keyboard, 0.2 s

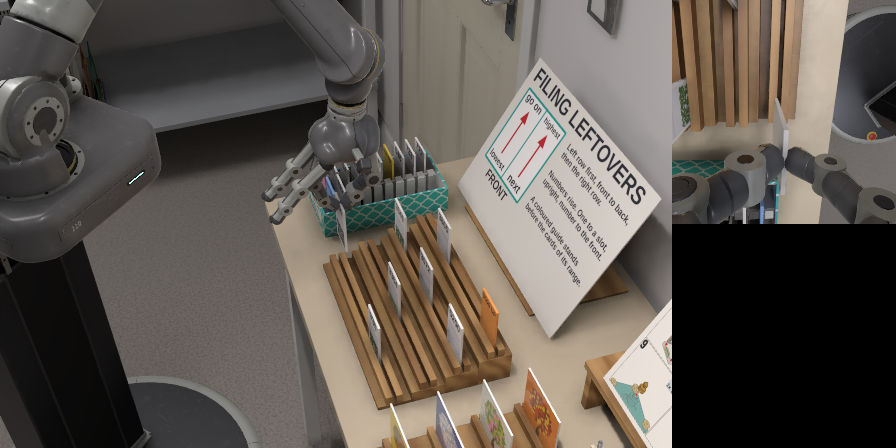R -43 997 1179, -10 99 -2, -96 -10 -27, 0, tips 0 -12 175, 30 116 164, 0 10 177, -30 116 164. Base. Camera 1946, -3 67 75, 100 5 0

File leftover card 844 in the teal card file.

> d5 r24 w37 index 0 -5 3 ring 0 -4 3
